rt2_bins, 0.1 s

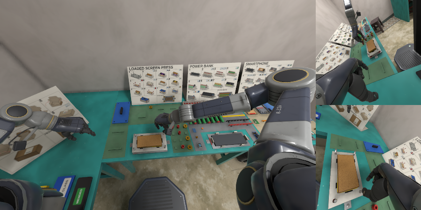R 409 -50 96, -8 2 -100, 65 76 -3, 12, tips 15 27 124, 16 65 125, 6 44 74, -10 40 66, -21 39 59. L 364 341 169, 0 -1 -100, -17 99 -1, 51, tips 15 -2 124, 15 -92 126, 6 -44 74, -10 -40 66, -21 -39 59. Base. Camera 111 -6 666, 65 -6 -76, -8 -100 0

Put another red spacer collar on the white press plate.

0 132 125 128 129 128 136 211 128 128 128 128 128 128 128 128 128 128 128 128 128 128 128 128 128 128 128 128 128 120 128 128 128 128 128 128 128 128 128 128 128 128 128 128 128 128 128 128
